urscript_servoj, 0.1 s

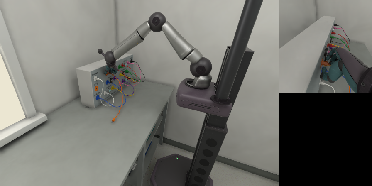R joints -4 51 10 77 110 -55 -22, 722 -27 1074, 54 -4 -84, -6 -100 1, 15, tips 17 26 107, 17 69 108, 6 43 73, -10 40 65, -21 39 57. Torso joints 818. Base. Camera 73 862 1455, 34 -82 -45, -92 -40 4
servoj([-0.0674, 0.8938, 0.1677, 1.3385, 1.9184, -0.9578, -0.3822])
rq_move(216)
set_thumb([0.017, 0.026, 0.107])
set_index([0.017, 0.069, 0.108])
set_middle([0.006, 0.043, 0.073])
set_ring([-0.010, 0.040, 0.065])
set_little([-0.021, 0.039, 0.057])
set_torso([0.818])
set_base([0.000, 0.000, 0.0000])

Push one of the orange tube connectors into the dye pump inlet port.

servoj([-0.0615, 0.6892, 0.2013, 1.5628, 1.9061, -0.9216, -0.3939])
rq_move(210)
set_thumb([0.017, 0.025, 0.106])
set_index([0.016, 0.070, 0.108])
set_middle([0.007, 0.044, 0.075])
set_ring([-0.010, 0.040, 0.067])
set_little([-0.021, 0.039, 0.058])
set_base([0.000, 0.000, -0.0002])
